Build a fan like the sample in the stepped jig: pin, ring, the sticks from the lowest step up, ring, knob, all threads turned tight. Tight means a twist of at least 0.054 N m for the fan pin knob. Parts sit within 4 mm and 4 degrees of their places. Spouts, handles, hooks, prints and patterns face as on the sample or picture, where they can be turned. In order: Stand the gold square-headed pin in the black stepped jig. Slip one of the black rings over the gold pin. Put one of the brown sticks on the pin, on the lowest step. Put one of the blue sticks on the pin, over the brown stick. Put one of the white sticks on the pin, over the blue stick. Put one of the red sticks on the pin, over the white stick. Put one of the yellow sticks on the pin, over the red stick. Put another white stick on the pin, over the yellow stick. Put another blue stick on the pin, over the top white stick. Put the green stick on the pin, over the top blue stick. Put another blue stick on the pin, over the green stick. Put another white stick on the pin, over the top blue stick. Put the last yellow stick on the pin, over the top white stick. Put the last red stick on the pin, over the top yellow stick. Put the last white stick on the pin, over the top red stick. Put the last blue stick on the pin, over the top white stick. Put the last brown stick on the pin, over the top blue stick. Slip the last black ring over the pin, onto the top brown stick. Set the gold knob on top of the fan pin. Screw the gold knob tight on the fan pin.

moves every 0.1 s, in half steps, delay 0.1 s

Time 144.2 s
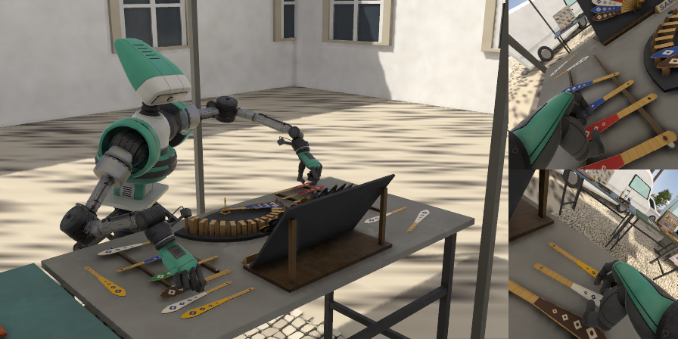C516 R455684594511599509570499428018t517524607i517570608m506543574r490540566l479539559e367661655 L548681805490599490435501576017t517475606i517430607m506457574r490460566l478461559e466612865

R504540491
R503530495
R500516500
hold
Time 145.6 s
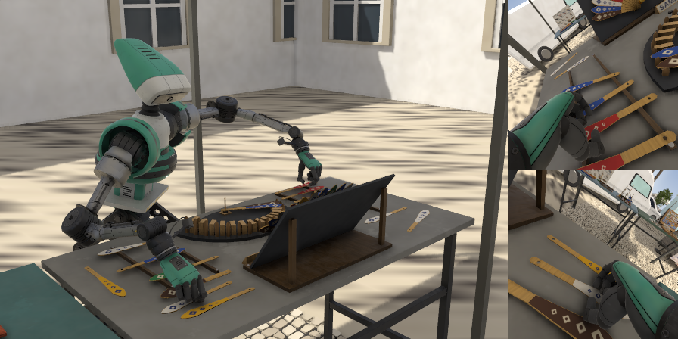C516 R456691593511599509570499428009t517529606i518563608m506543574r490540566l479539559e368662656 L548681805490599490435501576017t517475606i517430607m506457574r490460566l478461559e466612865

Rt500499500i500499499
Rt500500499i500498498m500500498r500500497l500500498
Rt501502499i501496498m500500497
Rm500500497r500500497l500500497
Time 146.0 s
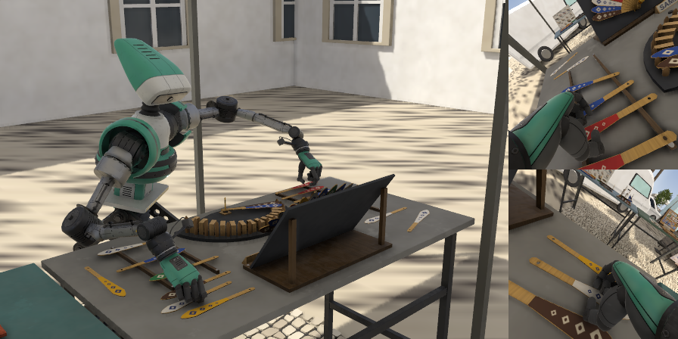C516 R456691593511599509570499428010t517529606i518562608m506543572r490540564l479539558e368662656 L548681805490599490435501576017t517475606i517430607m506457574r490460566l478461559e466612865

Rt500502500m500500497r500500497
Rr500501498l500501498
Rm500500498r500501498
hold
hold
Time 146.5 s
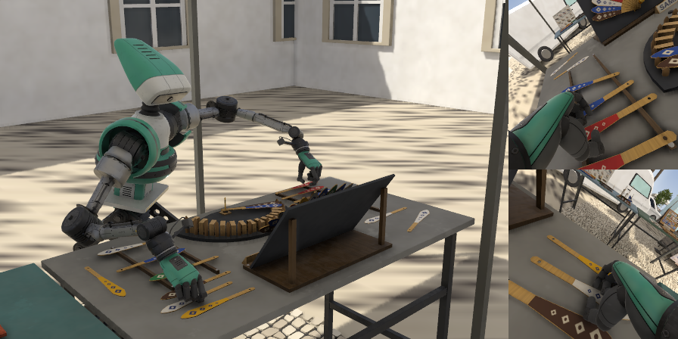C516 R455691593511599509570499428009t518529606i518563608m506543569r490541561l478540555e368662656 L548681805490599490435501576017t517475606i517430607m506457574r490460566l478461559e466612865

hold
R500490500
R500466500
R501430502500498500500
R502396506500496500500
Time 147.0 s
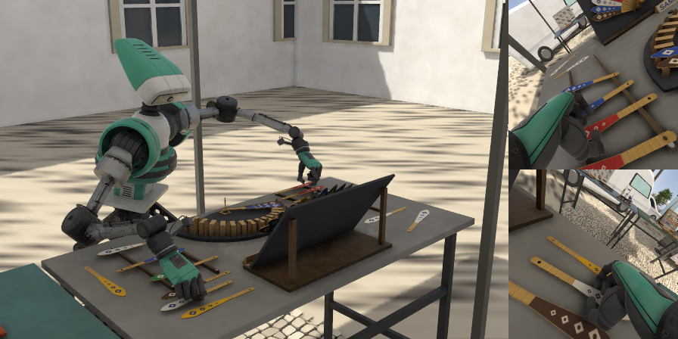C516 R456687593511599509570499428009t518529607i518563608m506543568r490541561l478540555e368660654 L548681805490599490435501576017t517475606i517430607m506457574r490460566l478461559e466612865

R504390530500484500500
R508410568500466500500e498478484
R513446602501448502500
R517476622501436502500
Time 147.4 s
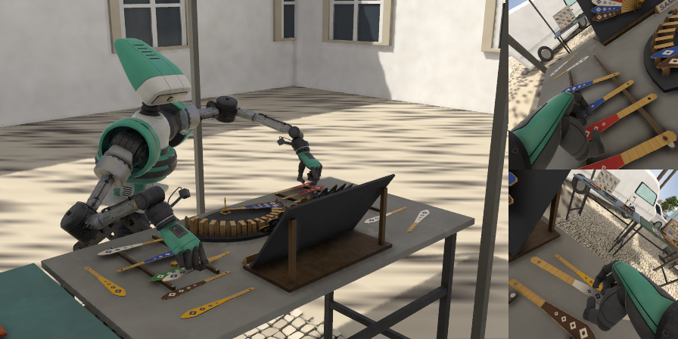C516 R457667602509599510580498440009t518529607i518562608m506543568r490541561l478540555e368656651 L548681805490599490435501576017t517475606i517430607m506457574r490460566l478461559e466612865

R517494630500432500500
R517502632502430499500
R520502634502432499500
R522502633502432499500
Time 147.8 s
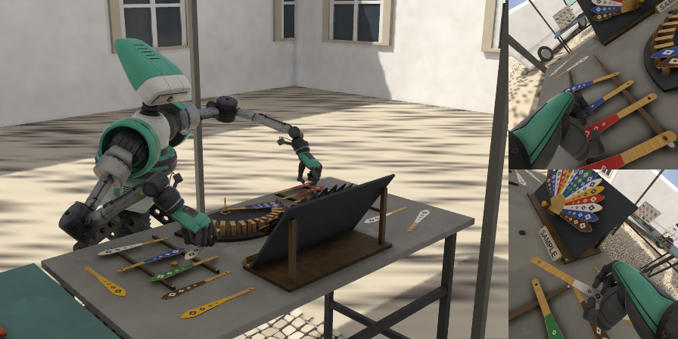C516 R460665628503599513599499484009t518529607i518562608m506543568r490541561l478540555e367658653 L548681805490599490435501576017t517475606i517430607m506457574r490460566l478461559e466612865

R526502632502434499500e514488484
R527502631502438501500
R532502632502440501500
R536502631504442499500
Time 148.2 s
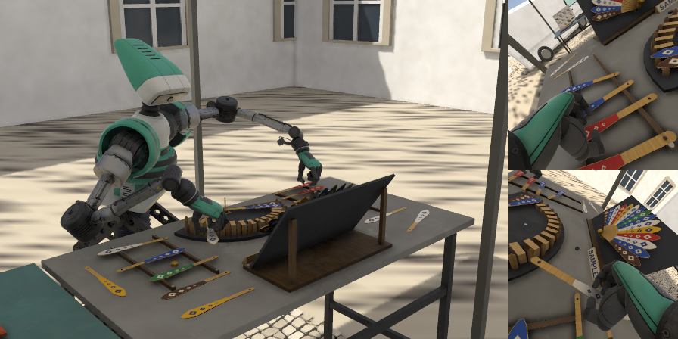C516 R466666655497599513596500528009t518529607i518562608m506543568r490541561l478540555e372654648 L548681805490599490435501576017t517475606i517430607m506457574r490460566l478461559e466612865

R538502631504444499500
R540502630502446499500
R539504620502450499500
R534504596504462499500
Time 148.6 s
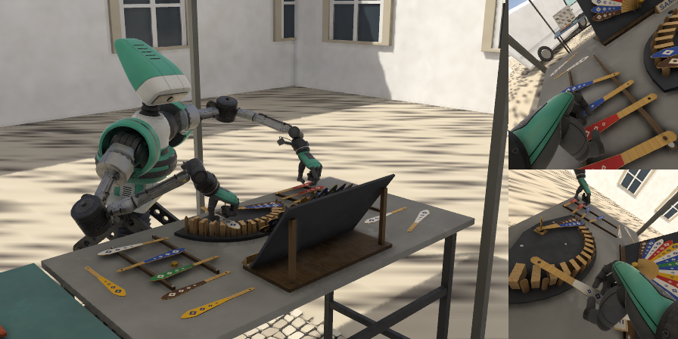C516 R474666681491599510577500563009t518529607i518562608m506543568r490541561l478540555e386642638 L548681805490599490435501576017t517475606i517430607m506457574r490460566l478461559e466612865

R530504579503470497500e574498497
R532502580503470497500e589550521
R540502601503462497500
R548502615502456499500
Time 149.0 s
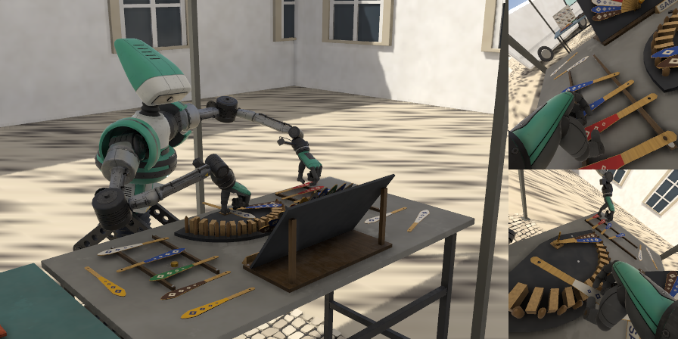C516 R480667698489599509560499580009t518529607i518562608m506543568r490541561l478540555e405647641 L548681805490599490436501576017t517475606i517430607m506457574r490460566l478461559e466612865

R551502625500452500500
R549502626499452498500
R546502624501454498500
R545502618501456498500
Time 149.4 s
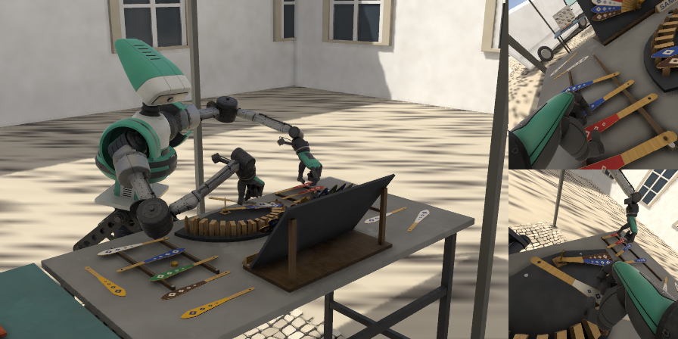C516 R491668724486599505530499595009t518529607i518562608m506543568r490541561l478540555e433655658 L548681805490599490435501576017t517475606i517430607m506457574r490460566l478461559e466612865

R541502605501460498500
R534502586499468498500
R523500562499478498500
R515500539501486498500
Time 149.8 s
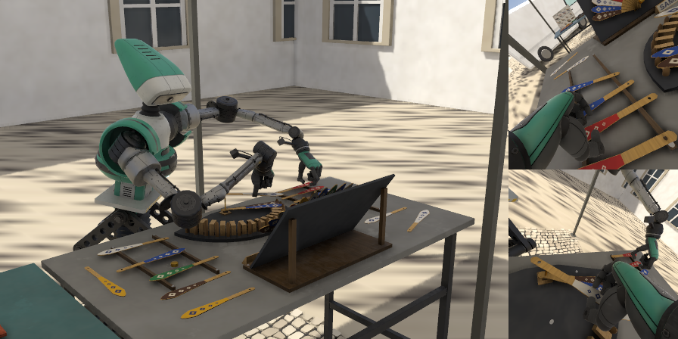C516 R499668744485599501504500600009t518529607i518562608m506543568r490541561l478540555e448653674 L548681805490599490435501576017t517475606i517430607m506457574r490460566l478461559e466612865

R507500517
hold
R499498498
hold
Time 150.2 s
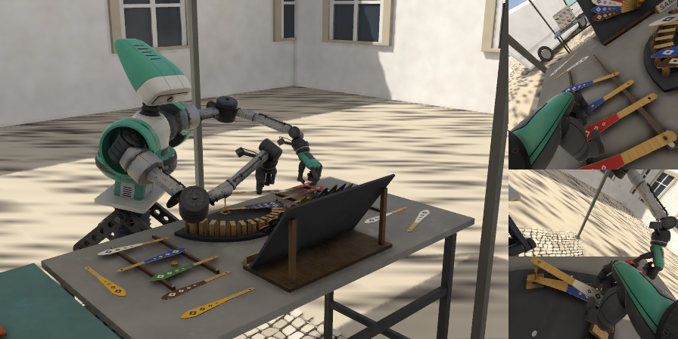C516 R500668747486599501499499600009t518529607i518562608m506543568r490541561l478540555e449653676 L548681805490599490435501576017t517475606i517430607m506457574r490460566l478461559e466612865

hold
R500510494501498504500 L497516497
R501520489500496506500 L495530495
R502520491 L496536495
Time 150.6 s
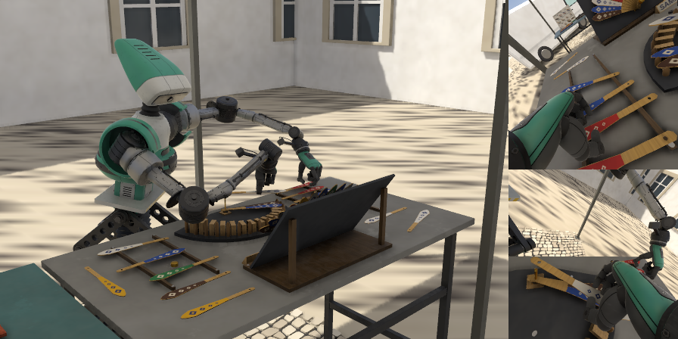C516 R500669746485599501499498600009t518529607i518562608m506543568r490541561l478540555e449653676 L548683805490599490435501576017t517475606i517430607m506457574r490460566l478461559e466614864

R499512498 L499530498
R498508501 L498518501
R497506503
R501504502
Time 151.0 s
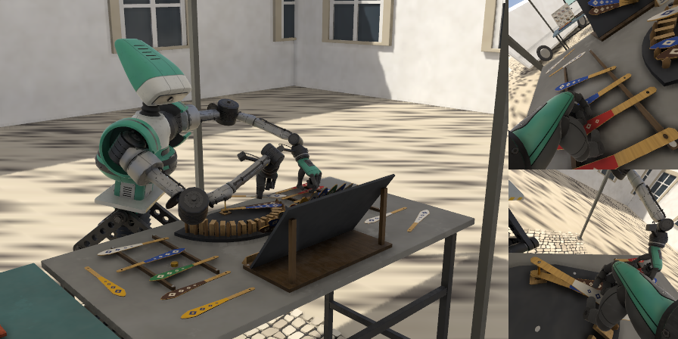C516 R500672746484599501498499600009t518529607i518562608m506543568r490541561l478540555e449654676 L548688804490599490436501576017t517475606i517430607m506457574r490460566l478461559e467615864

R502504499
R501502498
R497502497
R496502501
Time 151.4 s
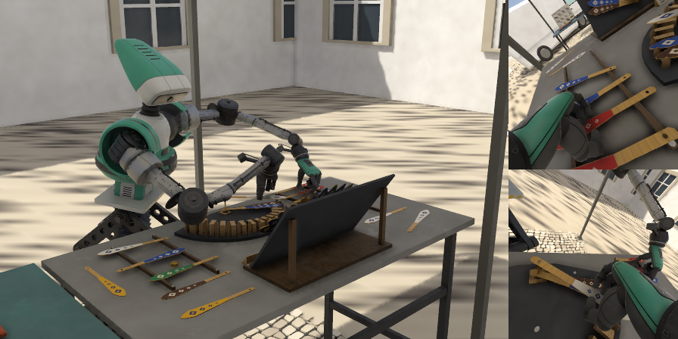C516 R501673746484599501498499600009t518529607i518562608m506543568r490541561l478540555e448654676 L548688804490599490435501576017t517475606i517430607m506457574r490460566l478461559e467615864

R497502503
hold
R500500500
hold
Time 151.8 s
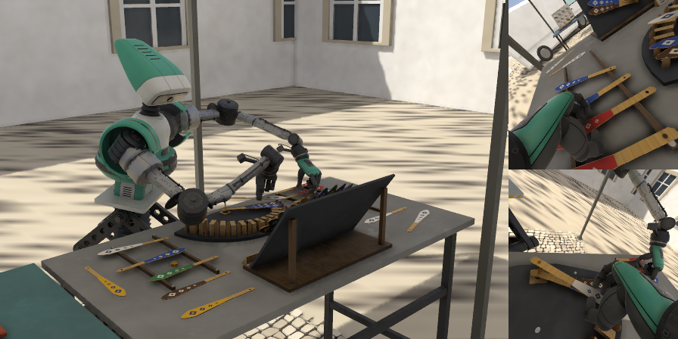C516 R500674746484599501498499600009t518529607i518562608m506543568r490541561l478540555e448655676 L548688804490599490435501576017t517475606i517430607m506457574r490460566l478461559e467615864

hold
hold
R500512500 L500500500t500495500i500505500
R500524500 L500502500
R499532498 Li500505500
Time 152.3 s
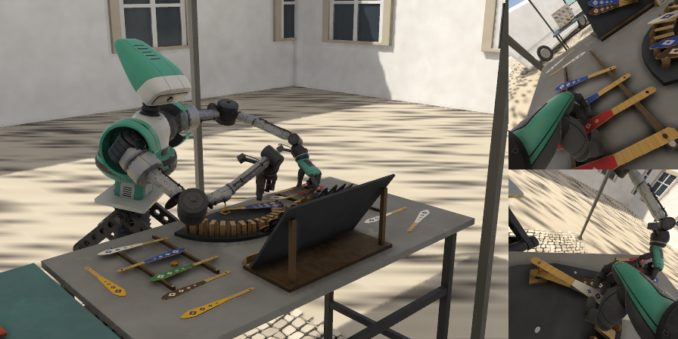C516 R500675746484599501498499600009t518529607i518562608m506543568r490541561l478540555e448655676 L548688804490599490435501576013t517473606i517433608m506457574r490460566l478461559e467615864

R501532498501500498500 Lt501498500i501505500
R501530498 L499500498i501505500
R500526500 Lt500499500i500505500
R498516501 L500500500t500500499i500501499m500500499
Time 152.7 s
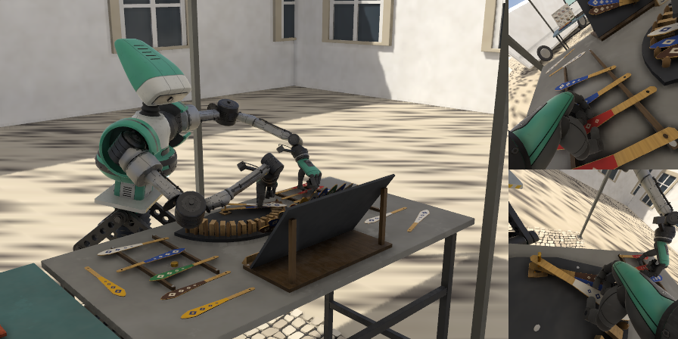C516 R500682746485599501498498600009t518529607i518562608m506543568r490541561l478540555e446658676 L548688804490599490435501576009t518471607i518438608m506457574r490460566l478461559e467616864

Lm500500497r500499498l501500498
Lr500500497
Lt500497499i500503499m500500497r500500497l501500497
Lm500500497r500500497
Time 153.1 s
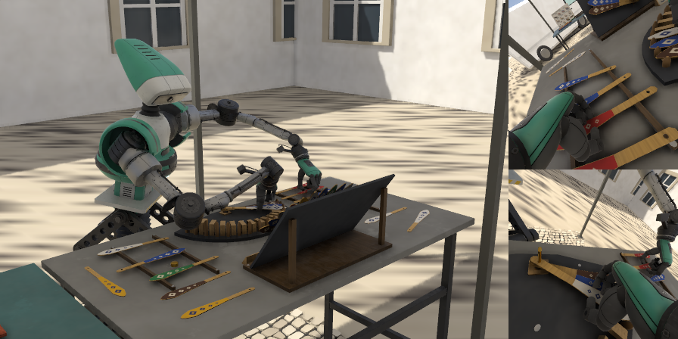C516 R500683746485599501498498600009t518529607i518562608m506543568r490541561l478540555e445658676 L548688804490599490435501576009t518471606i518437607m506457571r490460564l479461557e467616864

hold
Ri500497499 L500496500t500498499r500499498l500499499
R500500500t500501500i500499500 L500476500
R500502500t500499500i500501500 L498448499e493474506
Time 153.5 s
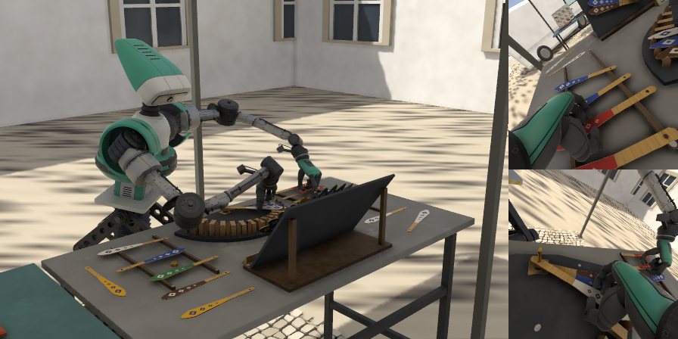C516 R500683746485599501498498600009t518529607i518563608m506543568r490541561l478540555e445658676 L548688804490599490435501576008t518470606i518437608m506457569r490459561l479460555e467615864

Rt500498500 L494414491500504500500e488464509
R498496501t500497500i500503500 L484394479500508500500e486460510
R498476501t499494501i499507500m500500502r500500502l500500502 L463414448500520500500e491468505
R499446496500502500500t499497500m500500504r500499503 L441446419500530500500e501476496
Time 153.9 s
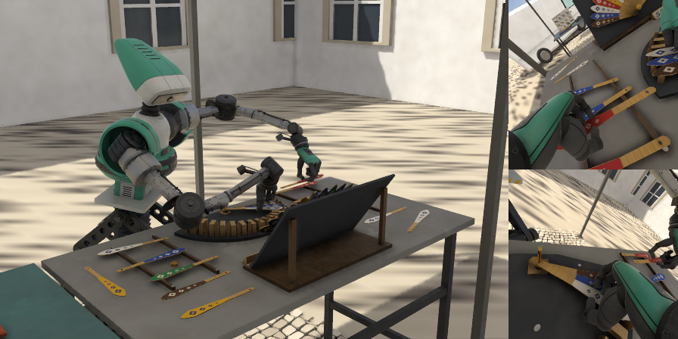C516 R500683746485599501498498600012t518527607i518565608m506543568r490541561l478540555e446657676 L546670801490599490438502579008t518470606i518437608m506457569r490459561l479460555e465608866

R491420474500514500500m500500504 L425480400501538502500e511488487
R478412444498528501500m500500503r500500502l500500502 L424496394500540500500e519492478
R465436408500546500500m500500502r500500502 L421502391500540500500
R454470386500560500500r500500502 L421502391500540500500
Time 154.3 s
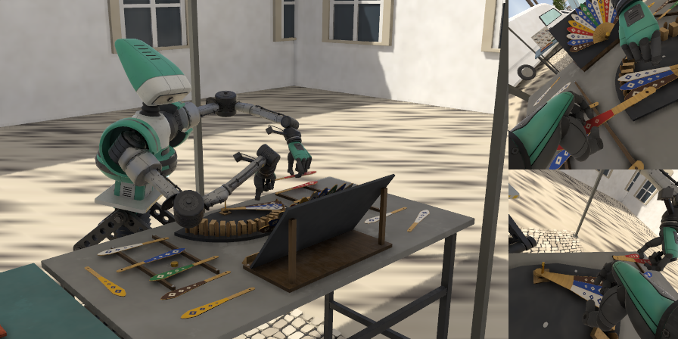C516 R498667739486599503511499599018t517524607i517570608m506543573r490541564l478540558e441654666 L531667782488599494461501592008t518470606i518437608m506457569r490459561l479460555e468606862

R447496373501566502500i500499499 L419504393501540502500
R446500372501566502500l501499501 L422504395498540501500e534498451
R450502371501566502500 L422504395498540501500e536494442
R454502376501566502500 L425504400498538501500
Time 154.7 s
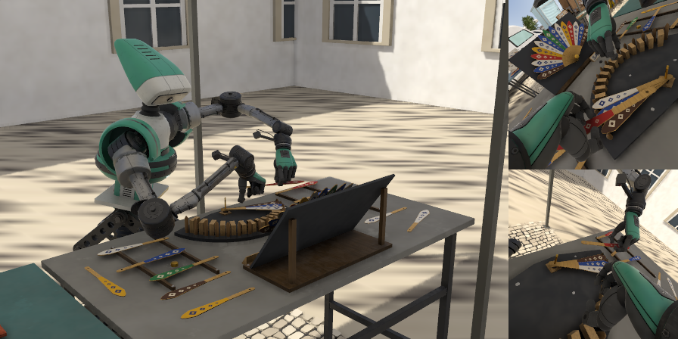C516 R487665713489599510555498583017t517524607i517569607m506543574r490540566l479540559e412651645 L514667760487599497489501599008t518470606i518437608m506457569r490459561l479460555e474605852

R463502394499554502500 L441504421501530502500
R471500417499540502500e402432467 L458502445500520500500
R479500429498534501500e426484495 L471500460498514501500
R480500420498538501500e432550523 L474502464498514501500
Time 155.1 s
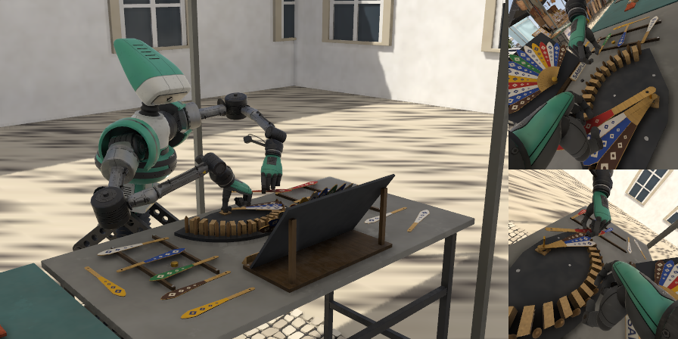C516 R480665693493599513581498559017t517524607i517569607m506543574r490540566l479539559e389639637 L502668745486599500509501600008t518470606i518437608m506457569r490459561l479460555e479606843

R477500392498550501500e431580544 L477502467500514500500
R474500368499558502500 L480498472500510500500
R472502360499560502500
R477502361499558502500 L495500497
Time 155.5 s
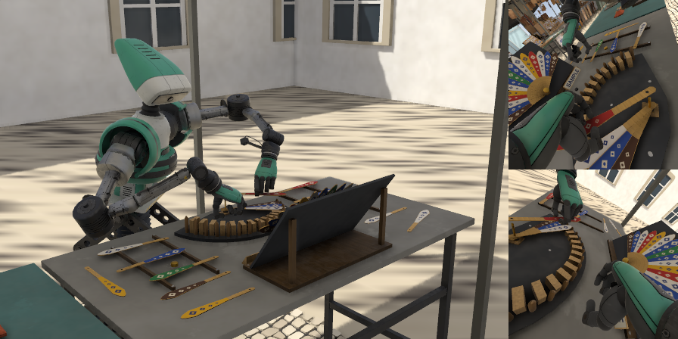C516 R475665670498599515596498527017t517524607i517569607m506543574r490540566l479539559e376653646 L498668739486599501517501599008t518470606i518437608m506457569r490459561l479460555e481606838

R484502364499556502500
R489502362499554502500
R491504361499554502500
R493504361498554501500
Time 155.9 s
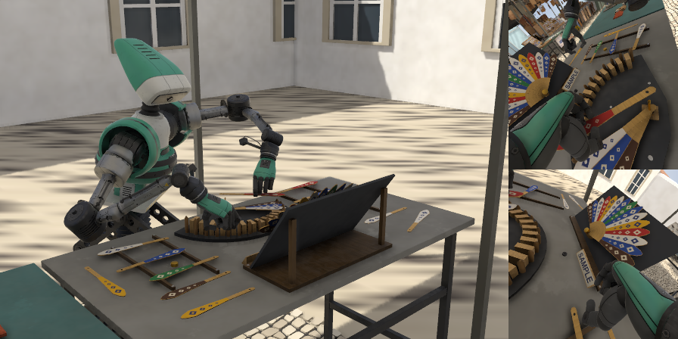C516 R472665643503599515599498488017t517524607i517569607m506543574r490540566l479539559e372656649 L498668739486599501517501599008t518470606i518437608m506457569r490459561l479460555e481606839

R493504361498554501500
R494502363499552502500
R494502363499552502500e513476480
R494512365498552501500
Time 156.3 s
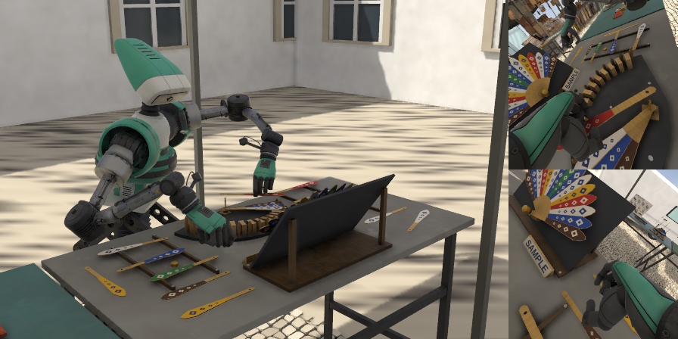C516 R470665615508599513588499453017t517524607i517569607m506543574r490540566l479539559e374653646 L497668739486599501517501599008t518470606i518437608m506457569r490459561l479460555e481606839

R493530369498552501500
R495554389498544501500
R496574424499530502500
R499578457498518501500
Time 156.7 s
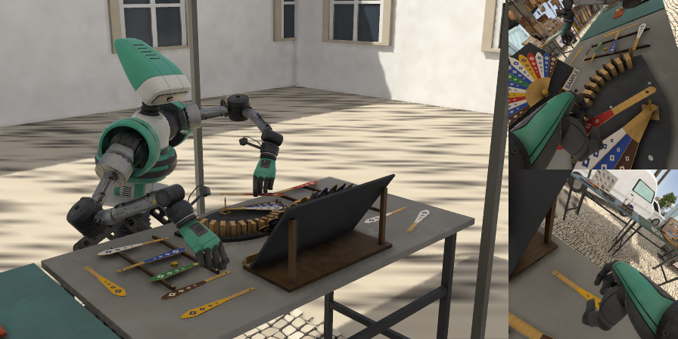C516 R469672590511599509568499427017t517524607i517569607m506543574r490540566l479539559e377651644 L498668739486599501517501599008t518470606i518437608m506457569r490459561l479460555e481606839

R499566482
R499544496
R498522501
hold
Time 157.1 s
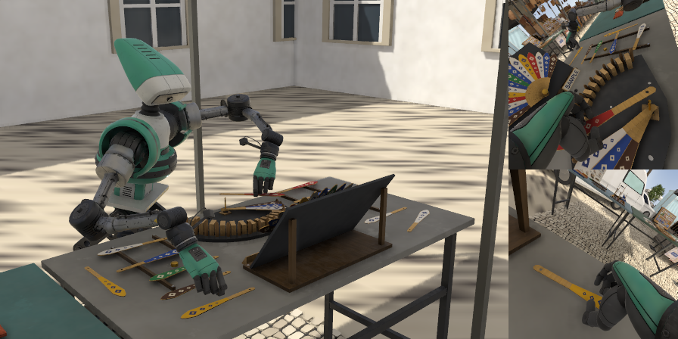C516 R469683587512599508564498424017t517524607i517569607m506543574r490540566l479539559e377654646 L498668739486599501517501599008t518470606i518437608m506457569r490459561l479460555e481606839

hold
R501500502
hold
hold
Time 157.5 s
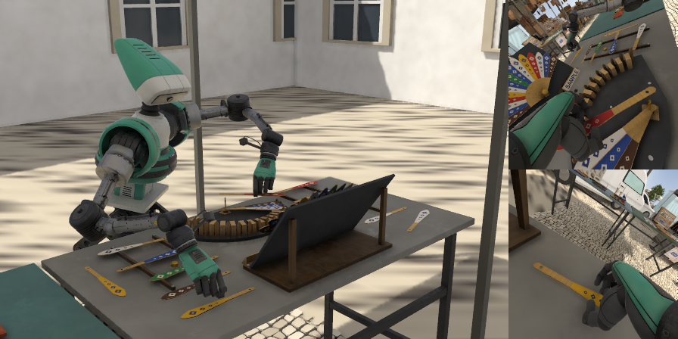C516 R469684587512599508564498424017t517524607i517569607m506543574r490540566l479539559e377654646 L498668739486599501517501599008t518470606i518437608m506457569r490459561l479460555e481606839

hold
R503514495 L503506503500502500500
R506530490 L505512509501502502500
R504536493e503500497 L507514511501502502500
R501530498 L506512509499502502500
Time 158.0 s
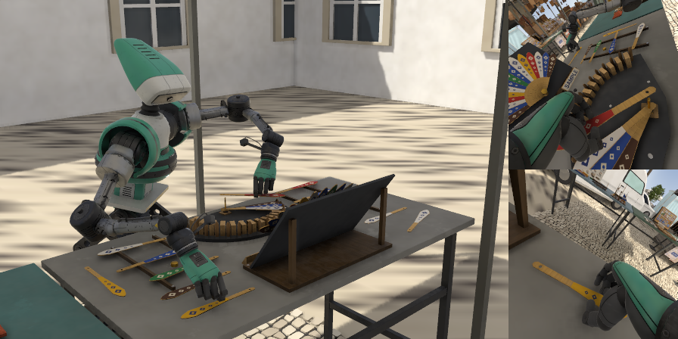C516 R470688585512599508564499424017t517524607i517569607m506543574r490540566l479539559e378654646 L498670740485599501518501598008t518470606i518437608m506457569r490459561l479460555e481608839

R500518500 L503512503
R500506500 L501508502
L498508499
L497508497
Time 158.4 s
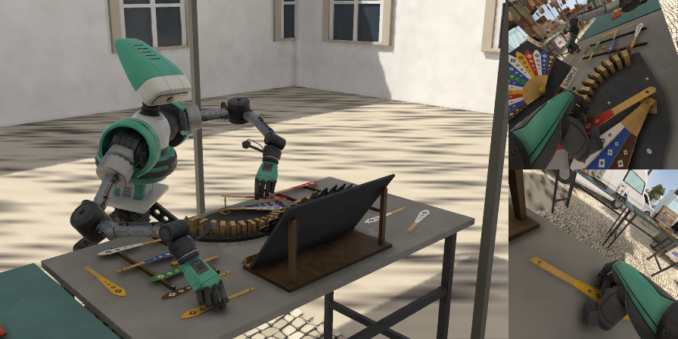C516 R470691585512599508564498424017t517524607i517569607m506543574r490540566l479539559e378654646 L499672741484599501518502598008t518470606i518437608m506457569r490459561l479460555e481609839

L499506498
L502504501
L501502502
L497502503
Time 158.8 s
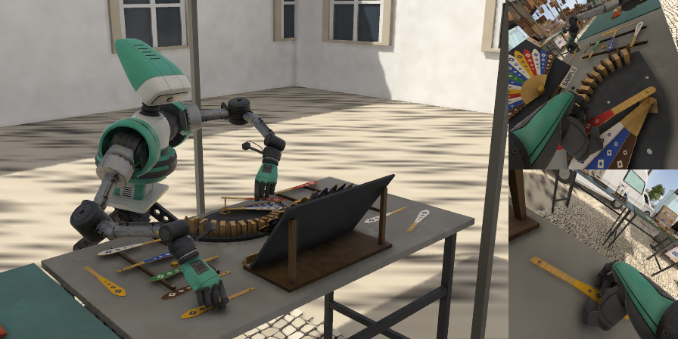C516 R470691585512599508564498424017t517524607i517569607m506543574r490540566l479539559e378654646 L499673741484599501518502598008t518470606i518437608m506457569r490459561l479460555e481610839

Rt501500499 L496502499
L499502496e501494496
hold
Rt500499500 L502500499
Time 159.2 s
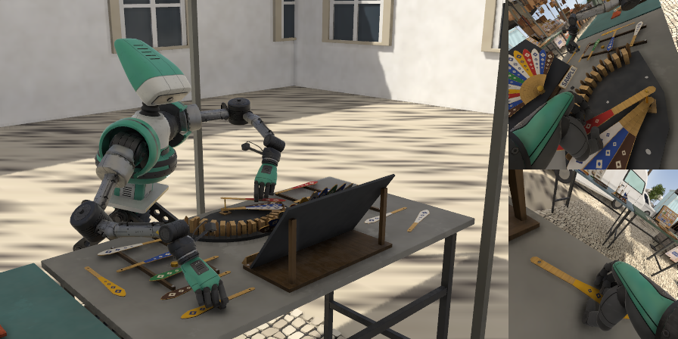C516 R470691585511599508564499424017t517525606i517569607m506543574r490540566l479539559e378654646 L498674740484599501518502598008t518470606i518437608m506457569r490459561l479460555e481609838

Rt500499501
L501500502
hold
hold
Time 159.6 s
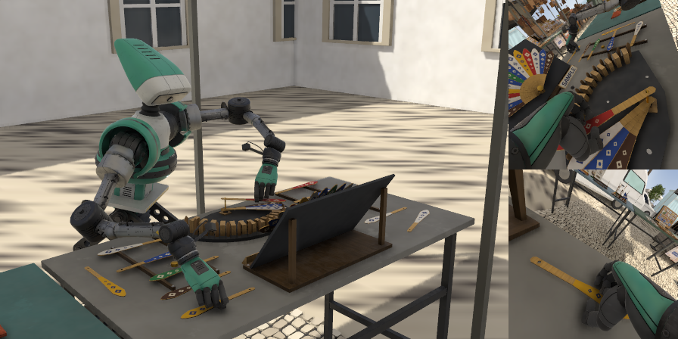C516 R470691585512599508564498424017t517524606i517569607m506543574r490540566l479539559e378654646 L499674741484599501518502598008t518470606i518437608m506457569r490459561l479460555e481609839

Rt500502501i500498501 L500510500
R500502500t500505500i500495500 L501522502
L499530502
R499502498t500504500i501495500 L500530500
Ri501495500 L500528500502500499500
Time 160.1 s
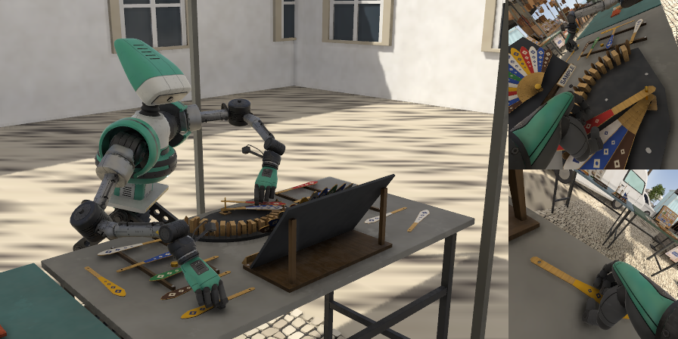C516 R470691585511599508564498424011t517528606i517565608m506543574r490540566l479539559e378654646 L498678741484599501518502598008t518470606i518437608m506457569r490459561l479460555e481612838

Rt500502500i501495500 L500524500
Rt499500500i500499500 L500514500
R500502500t500500499i500498498m500500499r500500499l500500499
Rm500500497r500500497l500500498
